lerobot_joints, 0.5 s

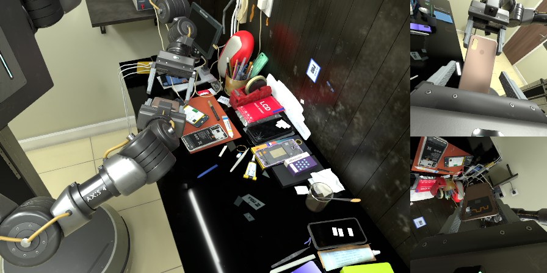R joints 62 -11 -56 69 -68 9 54, 420 262 279, -40 83 -39, -92 -34 21, 76. L joints 98 91 -121 121 -19 36 -111, 391 331 263, 25 -89 -38, -91 -35 21, 100. Torso joints 762. Camera 763 -273 879, -25 61 -75, 91 42 4
{"right_j1.pos": 62.2, "right_j2.pos": -11.0, "right_j3.pos": -55.6, "right_j4.pos": 69.2, "right_j5.pos": -67.9, "right_j6.pos": 8.8, "right_j7.pos": 53.6, "right_grip.pos": 69, "left_j1.pos": 98.3, "left_j2.pos": 91.4, "left_j3.pos": -121.3, "left_j4.pos": 120.6, "left_j5.pos": -18.9, "left_j6.pos": 35.9, "left_j7.pos": -111.3, "left_grip.pos": 91, "t1.pos": 761.8}

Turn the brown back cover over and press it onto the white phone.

{"right_j1.pos": 62.1, "right_j2.pos": -10.9, "right_j3.pos": -55.6, "right_j4.pos": 69.3, "right_j5.pos": -67.9, "right_j6.pos": 8.7, "right_j7.pos": 53.6, "right_grip.pos": 66, "left_j1.pos": 96.4, "left_j2.pos": 88.7, "left_j3.pos": -122.3, "left_j4.pos": 121.7, "left_j5.pos": -15.2, "left_j6.pos": 32.7, "left_j7.pos": -110.4, "left_grip.pos": 86, "t1.pos": 761.8}
